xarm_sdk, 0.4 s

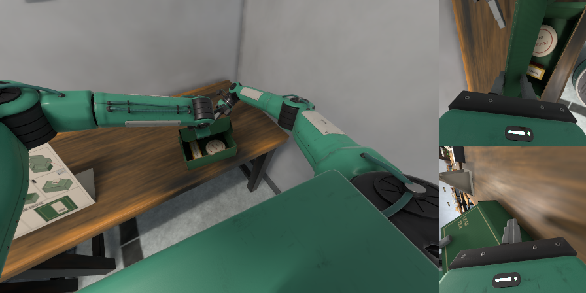R 722 -253 847, -16 77 -61, 39 -52 -76, 0. L 590 -137 961, 52 -2 -86, -86 3 -52, 35. Base. Head -24 52. Camera 125 -33 1446, 56 -25 -79, -41 -91 0
right.set_servo_cartesian([722.1, -252.8, 846.8, -129.0, -12.8, 21.5])
right.set_gripper_position(0)
left.set_servo_cartesian([589.8, -136.8, 960.6, -148.9, -0.2, -91.9])
left.set_gripper_position(270)
base.move(0.0, 0.0, 0.0)
head.move(-23.9, 51.9)

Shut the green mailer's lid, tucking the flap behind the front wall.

right.set_servo_cartesian([720.7, -239.1, 843.0, -127.9, -12.4, 22.2])
right.set_gripper_position(3)
left.set_servo_cartesian([590.5, -136.5, 959.2, -149.0, -0.2, -91.7])
left.set_gripper_position(261)
head.move(-23.8, 51.9)
